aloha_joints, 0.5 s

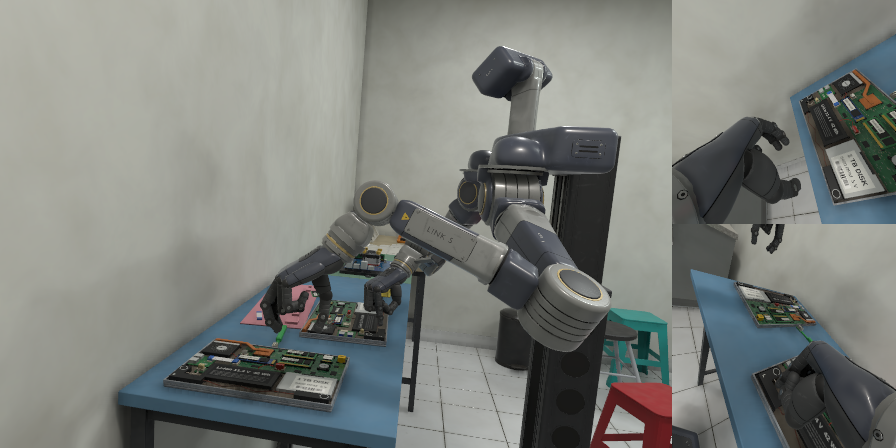R joints 47 39 -112 124 12 -66 45, 320 40 49, 3 18 -98, 77 63 14, 0, tips 21 44 80, 17 48 125, 6 43 74, -10 40 66, -22 39 59. L joints 93 65 -74 109 57 -77 19, 433 427 153, 0 0 -100, -98 -20 0, 52, tips 15 -13 124, 24 -80 125, 7 -80 125, -10 -40 66, -22 -39 60. Torso joints 604. Base. Camera 259 1136 404, 17 -98 -11, -98 -18 7
[1.617, 1.133, -1.291, 1.901, 1.002, -1.344, 0.334, 0.54, 0.015, -0.013, 0.124, 0.024, -0.080, 0.125, 0.007, -0.080, 0.125, -0.010, -0.040, 0.066, -0.022, -0.039, 0.060, 0.823, 0.689, -1.946, 2.168, 0.212, -1.148, 0.792, 0.00, 0.021, 0.044, 0.080, 0.017, 0.048, 0.125, 0.006, 0.043, 0.074, -0.010, 0.040, 0.066, -0.022, 0.039, 0.059, 0.604, 0.000, 0.000, 0.000]

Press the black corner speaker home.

[1.615, 1.133, -1.291, 1.897, 1.002, -1.343, 0.334, 0.54, 0.015, -0.013, 0.124, 0.024, -0.080, 0.125, 0.007, -0.080, 0.125, -0.010, -0.040, 0.066, -0.021, -0.039, 0.060, 0.877, 0.678, -2.057, 2.116, 0.143, -1.065, 0.824, 0.00, 0.021, 0.044, 0.081, 0.017, 0.048, 0.125, 0.006, 0.043, 0.074, -0.010, 0.040, 0.067, -0.022, 0.039, 0.060, 0.603, 0.000, 0.000, 0.000]
